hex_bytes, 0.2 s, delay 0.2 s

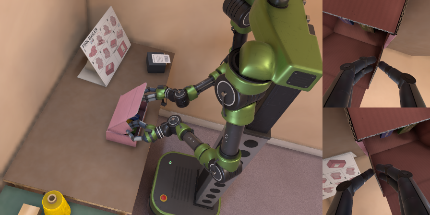R 66 1231 1020, -94 33 2, -10 -24 -97, 6, tips 0 -13 145, 12 7 144, -12 12 146. L 19 1232 795, -87 33 35, -28 24 -93, 7, tips 0 13 145, 12 -8 145, -12 -14 146. Base. Camera 1372, 11 79 61, 99 -14 0

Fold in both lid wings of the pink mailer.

7CE82374F7D48A9871D9D80080380880080D80780080080071C77572483183E6CC79A80084B80180077E8028007A37F8800800800
